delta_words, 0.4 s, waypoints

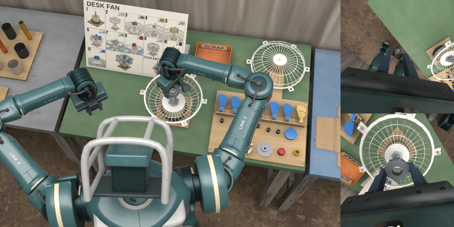R -42 1398 766, 0 100 0, -66 0 -75, 55. L -314 1346 663, -1 100 1, 88 0 47, 29. Base. Camera 1574, -3 90 43, 100 4 0

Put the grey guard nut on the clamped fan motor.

R down 5 away 2 tipaway 0 close 9 L right 1 tipaway 0
